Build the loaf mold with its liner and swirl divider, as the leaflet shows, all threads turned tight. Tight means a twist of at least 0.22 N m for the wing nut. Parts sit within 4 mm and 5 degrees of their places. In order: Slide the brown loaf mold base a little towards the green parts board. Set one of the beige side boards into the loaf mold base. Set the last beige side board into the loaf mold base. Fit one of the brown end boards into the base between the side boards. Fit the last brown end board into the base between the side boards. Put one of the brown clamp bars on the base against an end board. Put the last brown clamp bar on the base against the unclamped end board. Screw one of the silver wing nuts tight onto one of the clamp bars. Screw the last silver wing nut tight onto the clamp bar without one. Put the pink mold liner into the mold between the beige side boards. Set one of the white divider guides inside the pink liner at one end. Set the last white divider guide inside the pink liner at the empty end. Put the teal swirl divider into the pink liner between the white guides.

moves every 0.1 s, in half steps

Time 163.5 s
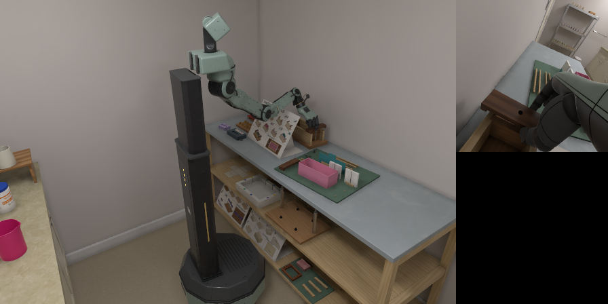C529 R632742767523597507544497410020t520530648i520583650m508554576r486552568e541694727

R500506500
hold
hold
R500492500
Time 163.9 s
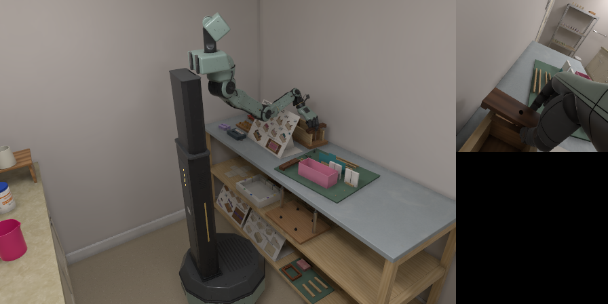C529 R632742767523597507544497410020t520530648i520583650m508554576r486552568e541694727

R500482500
R500476500
R500476500
R500476500
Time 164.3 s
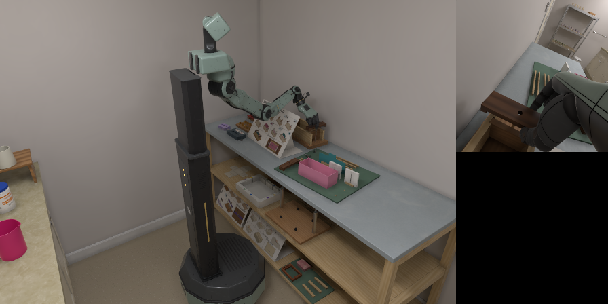C529 R632737767523597508544497410020t520530648i520583650m508554576r486552568e542694727

R500480500
R500488500
hold
hold
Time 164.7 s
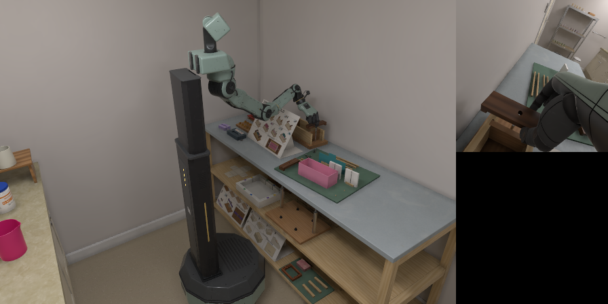C529 R632735767523597508544497410020t520530648i520583650m508554576r486552568e542693727

R502508500500502500500
R502516500500502502500
R500520500
R500520498
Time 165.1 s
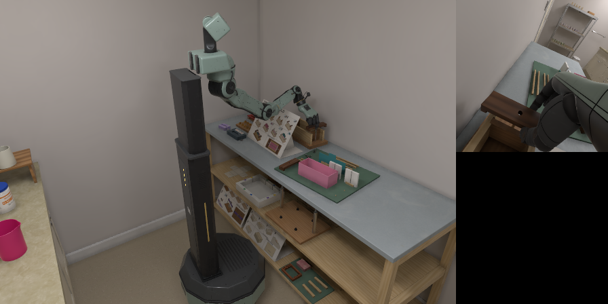C529 R632739767522597507543497410020t520530648i520583650m508554576r486552568e542692728

R498516498
R498512500
R500512502
R500510500
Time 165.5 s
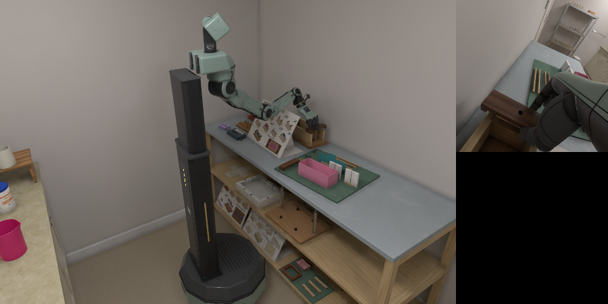C529 R632742767522597507543497410020t520530648i520583650m508554576r486552568e542693727

R500504500
R500502500
hold
hold
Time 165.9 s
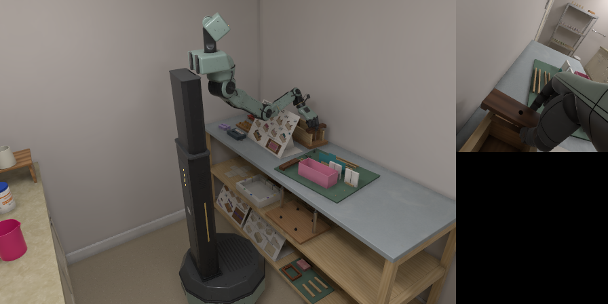C529 R632742767522597507543497410020t520530648i520583650m508554576r486552568e542693727

R500492500t502515497
R500482500
R500476500
R500476500
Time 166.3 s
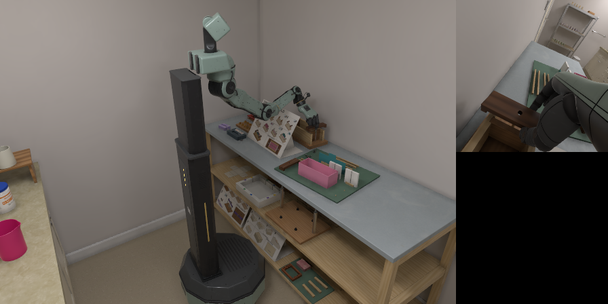C529 R632738767522597507543497410020t520529648i520583650m508554576r486552568e542693727

R500478500
R500480500
R500488500
hold
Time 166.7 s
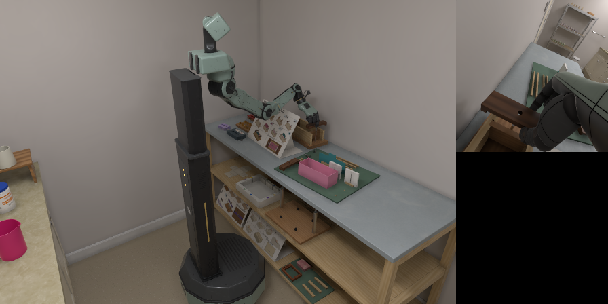C529 R632735767522597507543497410020t520529648i520583650m508554576r486552568e542692728

hold
R500510500
R500518500500498502500
R500520500
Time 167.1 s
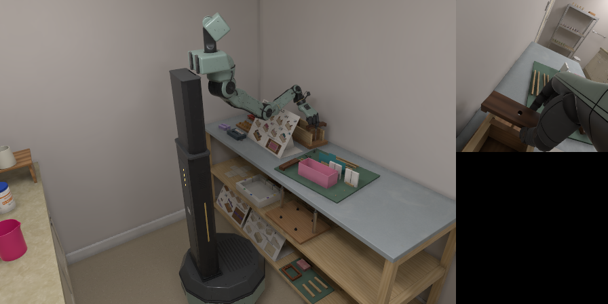C529 R632737767521598507544497410020t520529648i520583650m508554576r486552568e542692728

R500518500
R498512498
R498506498
R498502498
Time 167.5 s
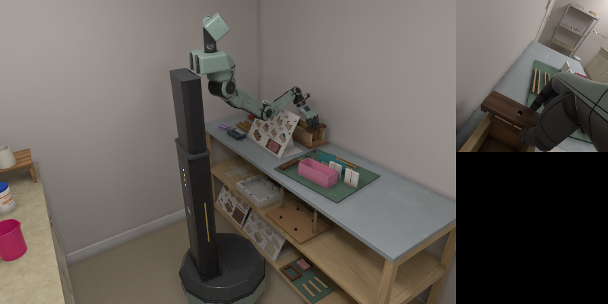C529 R631740767521598507544497410020t520529648i520583650m508554576r486552568e542693727

R500502498
R502502498
R504502500
R502502500
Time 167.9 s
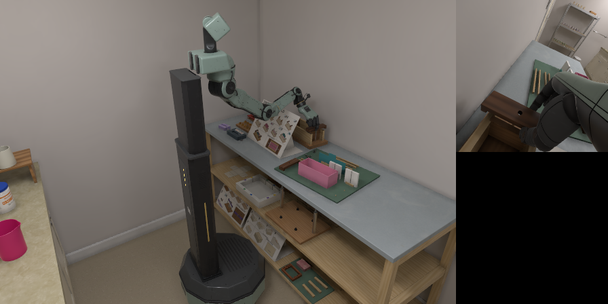C529 R632741767521598507544497410020t520529648i520583650m508554576r486552568e542693727

R502502502
R500502504
R498500504
R496500502
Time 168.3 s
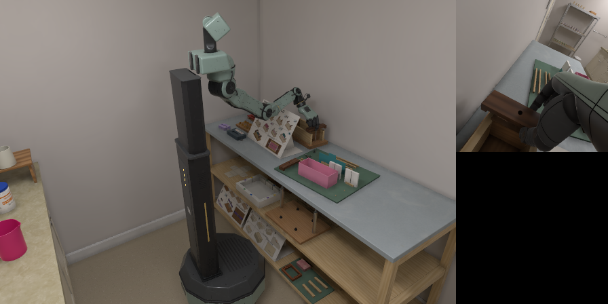C529 R632741767521598507544497410020t520529648i520583650m508554576r486552568e542692728

R496500500
R496500498
R498500496
hold
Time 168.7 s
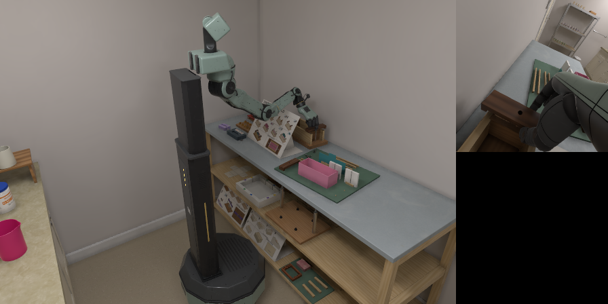C529 R631741767521598507544497410020t520529648i520583650m508554576r486552568e542693727

R504500500
R502502500
R500504500
hold
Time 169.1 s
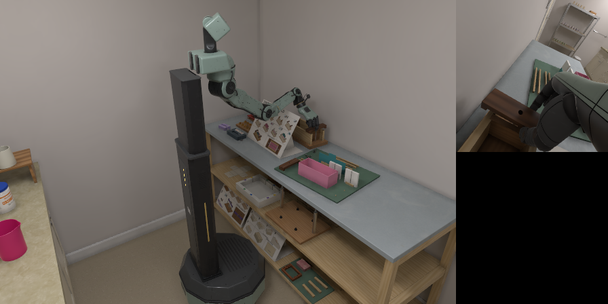C529 R632742767521598507544497410020t520529648i520583650m508554576r486552568e542693727

hold
hold
hold
R500492500
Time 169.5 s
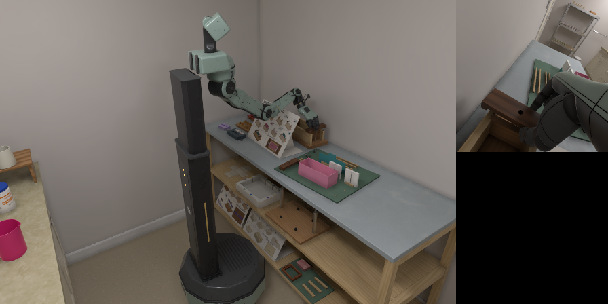C529 R632741767521598507544497410020t520529648i520583650m508554576r486552568e542693727

R500482500
R500478500
R500478500
R500480500
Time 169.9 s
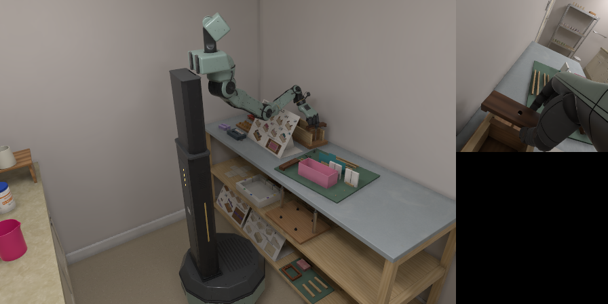C529 R632737767521598507544497410020t520529648i520583650m508554576r486552568e542693727

R500482500
R500490500t500516496
hold
hold
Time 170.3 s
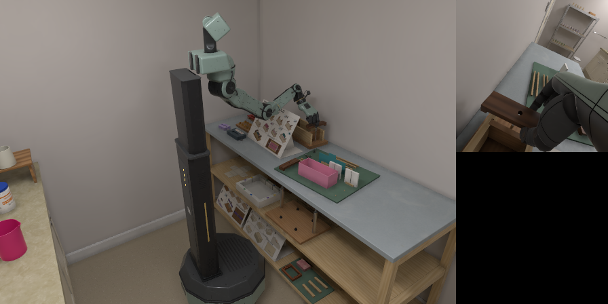C529 R632735767521598507544497410020t519530648i520583650m508554576r486552568e542692728

R500508500
R500518500
R498520500500498500500
R498516500
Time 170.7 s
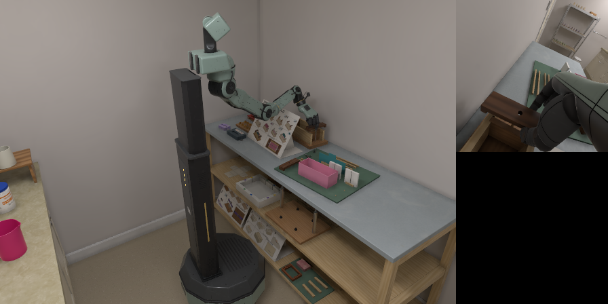C529 R631739767521598507544497410020t519530648i520583650m508554576r486552568e542693727

R498510500
R498506500
R500504500
R500502498
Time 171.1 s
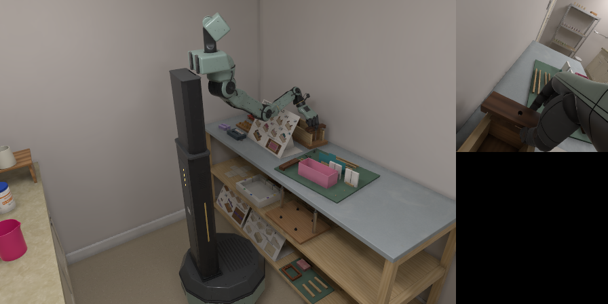C529 R631740767521598507545497410020t519530648i520583650m508554576r486552568e542693727

R502502498
R504502498
R504502500
R502502502
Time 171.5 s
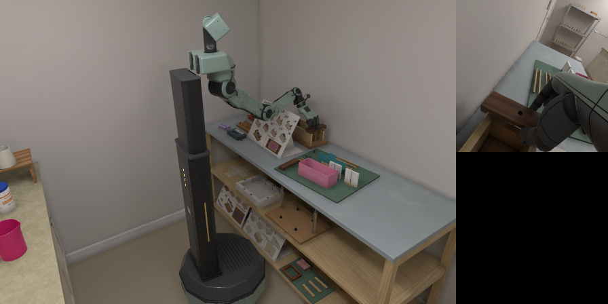C529 R632741767521598507545497411020t519530648i520583650m508554576r486552568e542693727

R500500504
R498500504
R496500502
R494500500
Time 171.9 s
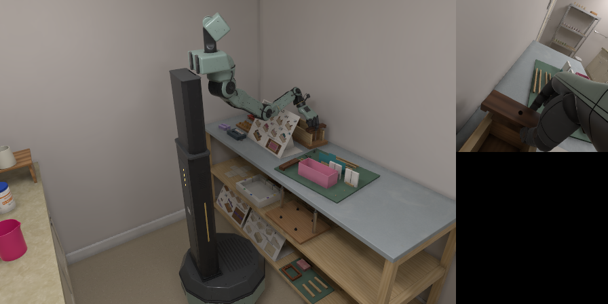C529 R631741767521598508544497410020t519530648i520583650m508554576r486552568e542693727

R496500498
hold
R502500496
R504502498
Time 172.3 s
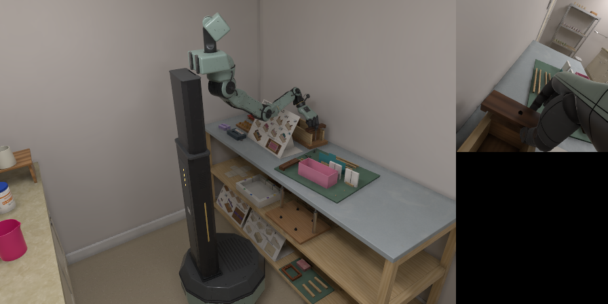C529 R631741767521598507544497410020t519530648i520583650m508554576r486552568e542694727

R502504500
R500504502
hold
hold
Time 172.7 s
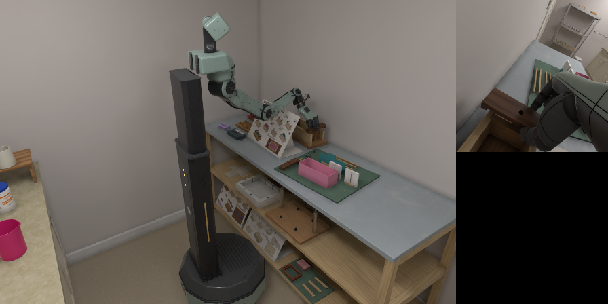C529 R632742767521598507544497410020t519530648i520583650m508554576r486552568e542693727

R500492500
R500484500
R498482502
R498480502
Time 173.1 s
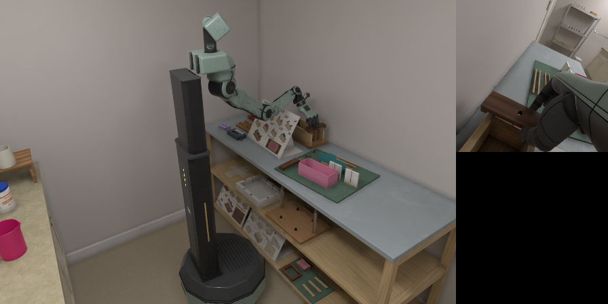C529 R631739767521598508544497410020t519530648i520583650m508554576r486552568e542693727

R500480498t502515497
R502482498
hold
R500496500
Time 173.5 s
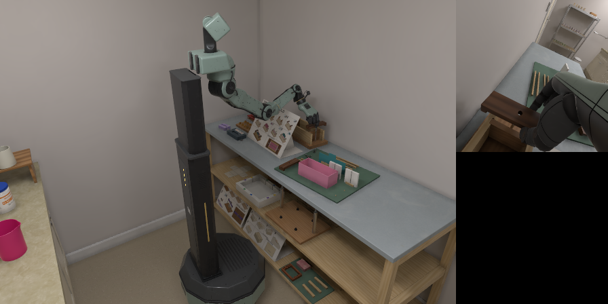C529 R632736767521598508544497410020t520529648i520583650m508554576r486552568e542693727

hold
hold
R500508498500502500500
R502516498502504500500
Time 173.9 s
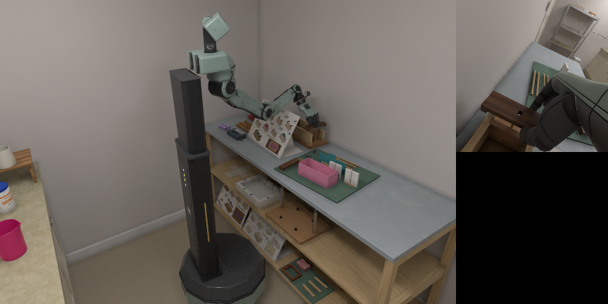C529 R631737767521598507544498410020t520529648i520583650m508554576r486552568e542693727

R502520498
R500520498
R498516498
R500512500
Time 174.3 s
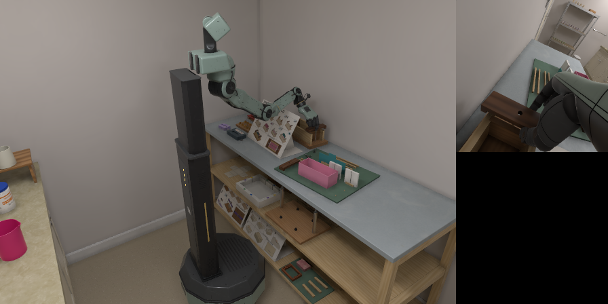C529 R632741766521598508543498410020t520529648i520583650m508554576r486552568e542693727

R500510500
R500508500
hold
hold
hold
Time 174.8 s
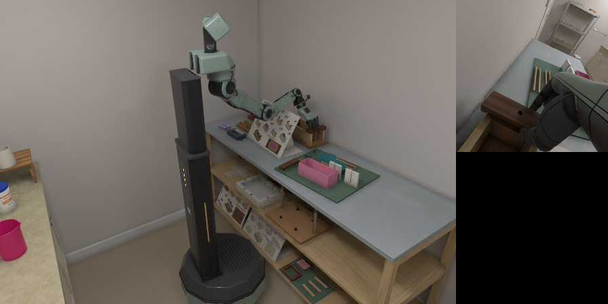C529 R632742767521598508543498410020t520529648i520583650m508554576r486552568e542693727

R500508500
R500516500
R500516500
R500512500
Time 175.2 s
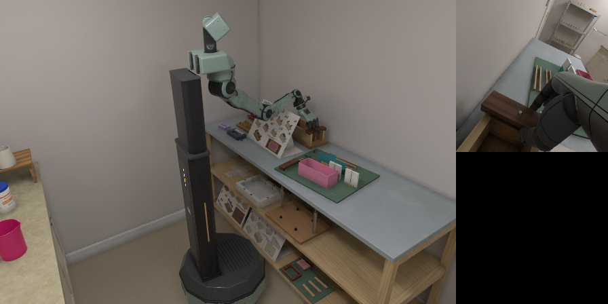C529 R632745767521598508543498410020t520529648i520583650m508554576r486552568e542693727

R500510500
R500508500
hold
hold
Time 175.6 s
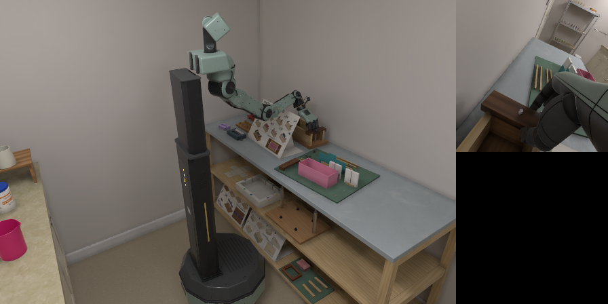C529 R632746767521597508543498410020t520529648i520583650m508554576r486552568e542693727

R500504500500502502500t501508499i501492499
Rt499500500i500499500
R500504500500500500500t500499500i500501500
hold
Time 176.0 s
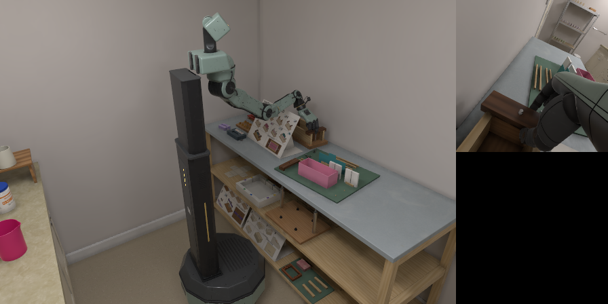C529 R632747767521598508542498409022t519528649i520584650m508554576r486552568e543693727

Rt500499500i500501500
hold
Rt500495500i500505500m500500501r500500501
Rt500494500i500506500m500499506r500498505
Ri500504500m500499507r500497508
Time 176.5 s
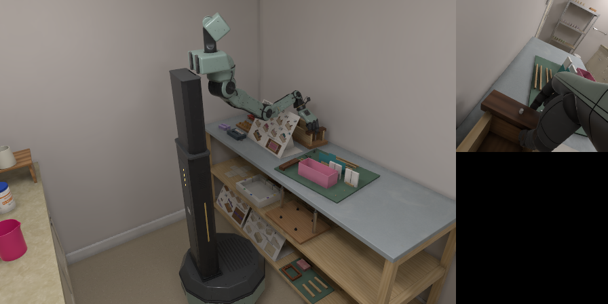C529 R632747767521598508542498409029t519523649i520589650m508554578r486551570e542693727

Rt500498500m500500507r500497508
Rm499500507r500499506
Rm499499506
Rm500499504r500500502
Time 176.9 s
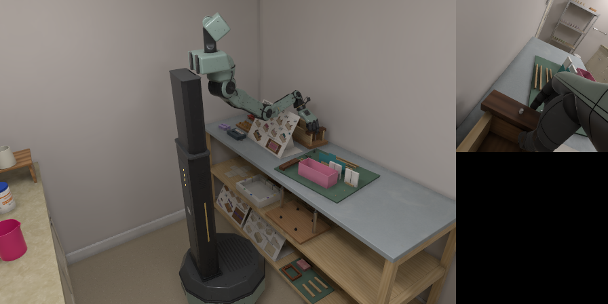C529 R632747767521598508542498409031t519521649i520590650m508553587r486549578e542693727

Rm500500502
hold
Rm500500501
hold
R500494500
R500482500e500482500
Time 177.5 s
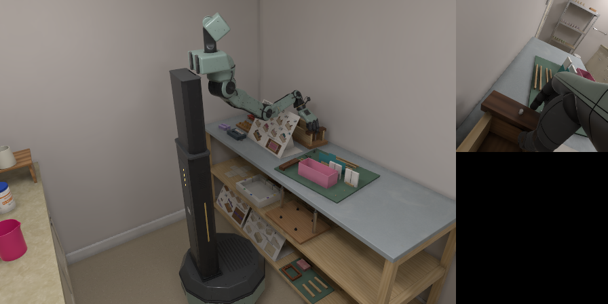C529 R632746767521598508542498409031t519521649i520590650m508552589r487549579e542693727

R500466500e500464500
R500458500e500458500
R498462498e500462500
R500472498e500470498
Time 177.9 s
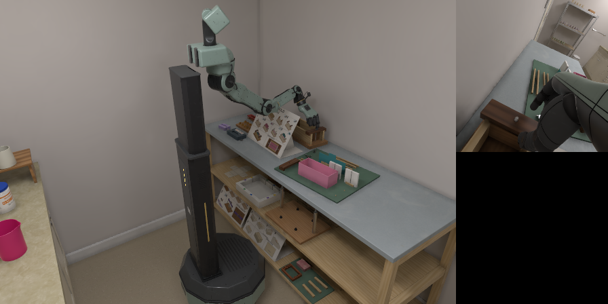C529 R632737767521598508542498409031t519521649i520590650m508552589r487549579e542685727

R500490500
hold
hold
hold
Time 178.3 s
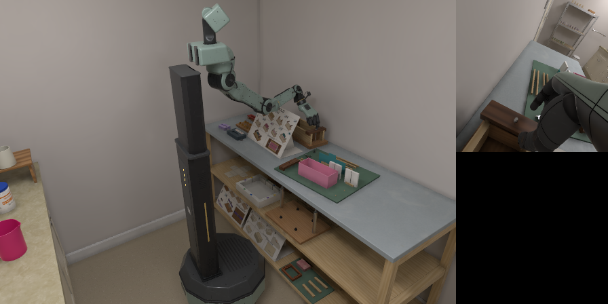C529 R632737767521598508542498409031t519521649i520590650m508552589r487549579e542683727

R501480492500490502500t500499500i500501500
R501464482498478506500
R500468470495466508500
R499476462495456510500
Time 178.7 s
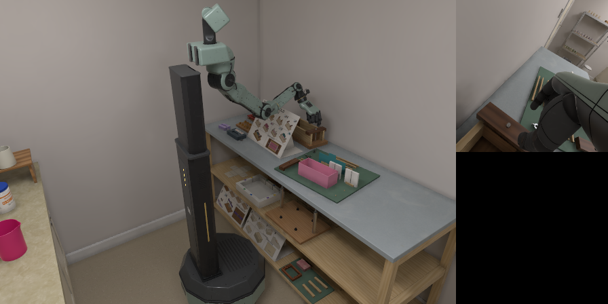C529 R631731762514599509560499420032t519521649i520591650m508552590r487548579e540689722

R499484460493450509500
R499488460491450509500
R497492462489450509500
R497492464489450507500
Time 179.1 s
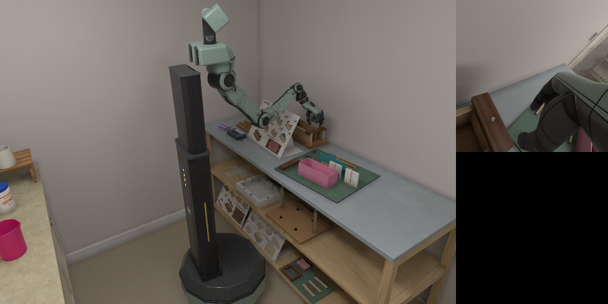C529 R631728753504600506586499449032t519521649i520591650m508552590r487548579e537699712

R497494464489450507500
R495496463490450505500
R491498463490450505500
R489498465490450503500
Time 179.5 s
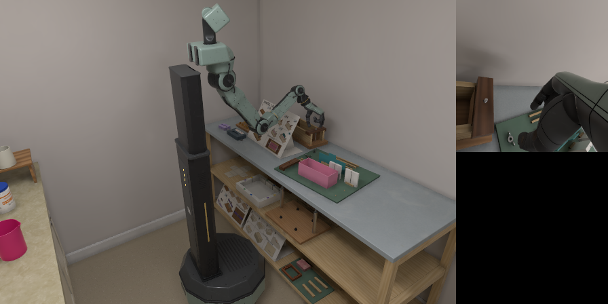C529 R629727745499600498599500485032t519521649i520591650m508552590r487548579e534705703

R485500467488450501500
R483504466488450501500
R479504468488450499500
R476506470488450499500
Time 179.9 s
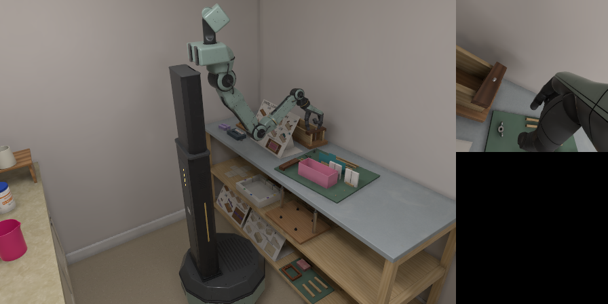C529 R624728737502599488597500524032t519521649i520591650m508552590r487549579e530710695

R472508470488450497500
R470510469488450495500
R466512471488452495500
R466512471491452493500
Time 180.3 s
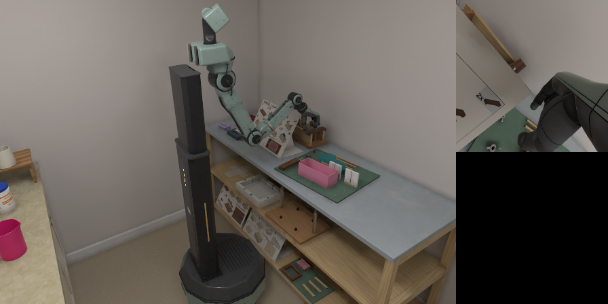C529 R618730731512598482581500559032t519521649i520591650m508552590r487549579e523715688

R464514471491450493500
R462518471491450493500
R462520471493450491500
R462520469493450489500
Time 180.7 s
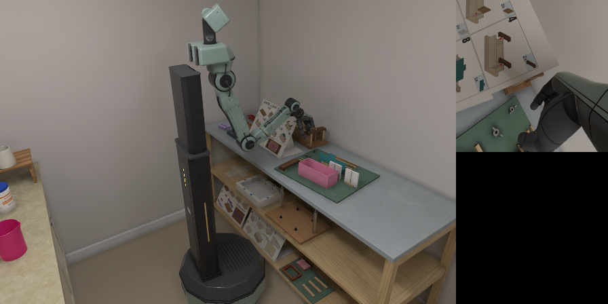C529 R610734724527595483553500585032t519521649i520591650m508552590r487549579e514719680

R462520469493450489500
R462522469495450490500
R463524467497452490500
R461526465497452490500
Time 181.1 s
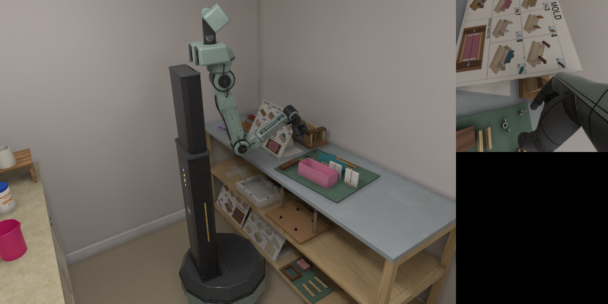C529 R602738718540591493517500599032t519521649i520591650m508552590r487549579e505722674

R461526463499450488500
R463526463501450488500
R465524461501450490500
R465526461501450492500
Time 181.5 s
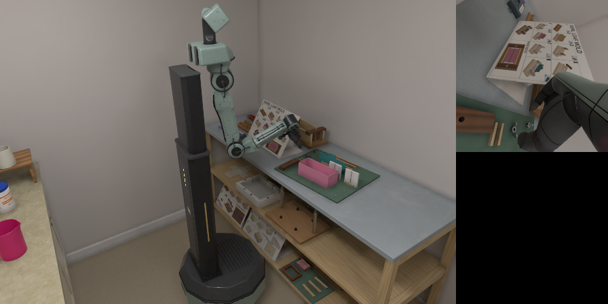C529 R594743710549587511478500598032t519521649i520591650m508552590r487548579e498723670

R465528459503450492500
R465534457504450494500
R469542459504454496500
R475550466504460496500
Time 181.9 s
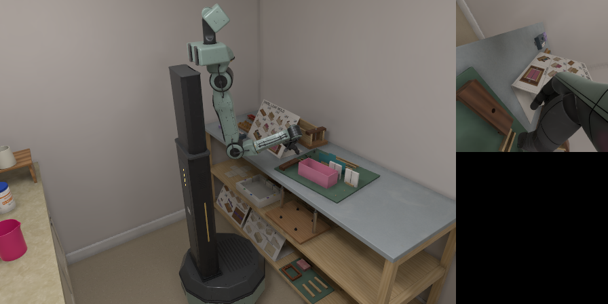C529 R586751702546583532445498583032t519521649i520591650m508552590r487548579e498723668

R484548479502474500500
R493538489500488502500
R498520496
R500506500
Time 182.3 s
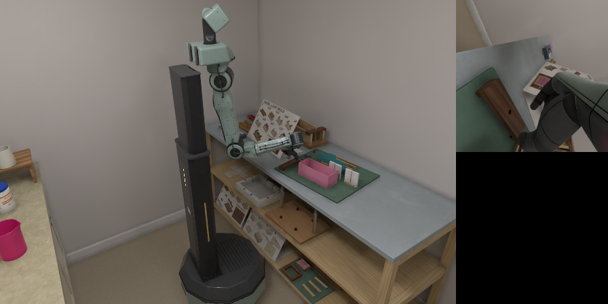C529 R585758701543582537437497578032t519521649i520591650m508552590r487549579e499723667

hold
hold
R500512500
R500524500498500500500
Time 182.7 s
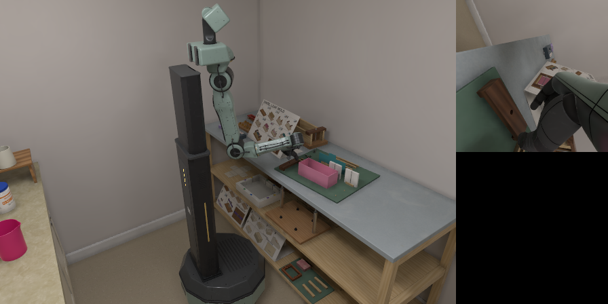C529 R585760701543583537437498578032t519521649i520591650m508552590r487549579e499723667

R500532500
R500536500
R498534500
R498526500
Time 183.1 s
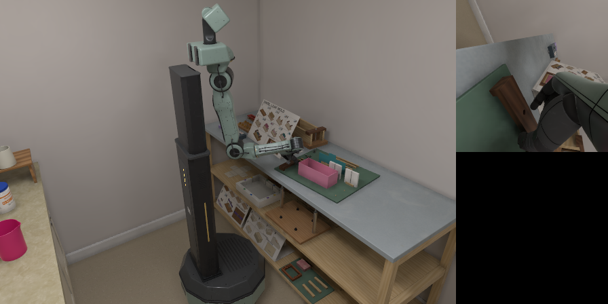C529 R585767701543583536437498578032t519521649i520591650m508552590r487549579e498723667

R498514500
hold
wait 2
Rt500504500i499497500
Rt500507500i500493500
